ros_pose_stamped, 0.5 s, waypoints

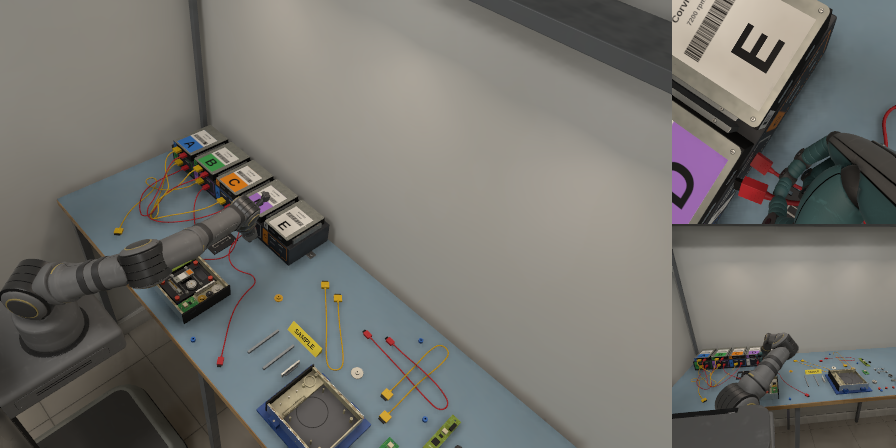R 610 -1 78, 31 84 -45, 1 -48 -88, 0, tips 15 30 90, 17 42 91, 6 37 55. Base. Camera -29 -872 1203, 54 44 -72, 71 -70 10
pose: {position: {x: 0.6098, y: -0.0015, z: 0.0780}, orientation: {x: -0.848, y: 0.078, z: -0.138, w: 0.506}}
gripper: {position: 0.0000}
thumb: {thumb_x: 0.0148, thumb_y: 0.0304, thumb_z: 0.0904}
index: {index_x: 0.0171, index_y: 0.0418, index_z: 0.0915}
middle: {middle_x: 0.0058, middle_y: 0.0375, middle_z: 0.0546}
base: {forward: 0.0000, left: 0.0000, turn_left: 0.000}

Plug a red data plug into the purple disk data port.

pose: {position: {x: 0.6100, y: -0.0041, z: 0.0770}, orientation: {x: -0.851, y: 0.044, z: -0.119, w: 0.510}}
gripper: {position: 0.0003}
thumb: {thumb_x: 0.0155, thumb_y: 0.0346, thumb_z: 0.0884}
index: {index_x: 0.0173, index_y: 0.0377, index_z: 0.0885}
middle: {middle_x: 0.0058, middle_y: 0.0375, middle_z: 0.0547}
base: {forward: 0.0000, left: 0.0001, turn_left: 0.000}
